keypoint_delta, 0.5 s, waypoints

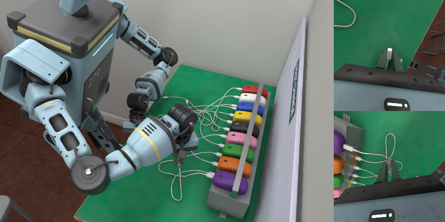R 63 768 579, 0 100 -5, -97 -1 -24, 11. L -108 901 745, -3 85 -53, -100 2 8, 14. Base. Camera 917, 2 67 74, 100 -3 0

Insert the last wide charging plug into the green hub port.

R574494530489500510522500495 L501502500516502499487502502 B500500500
